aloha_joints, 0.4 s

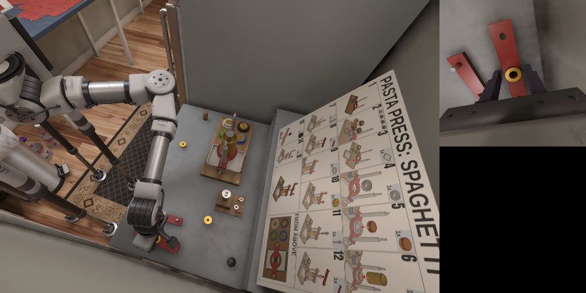R joints -35 89 103 115 95 71 104, 645 -193 18, -1 -13 -99, -7 -99 13, 45. Torso joints 609. Camera 834 -251 753, -10 54 -84, 96 27 6
[-0.610, 1.551, 1.798, 2.001, 1.652, 1.245, 1.814, 0.41, 0.609]

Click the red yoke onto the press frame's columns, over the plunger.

[-0.610, 1.551, 1.798, 2.001, 1.651, 1.246, 1.814, 0.15, 0.609]
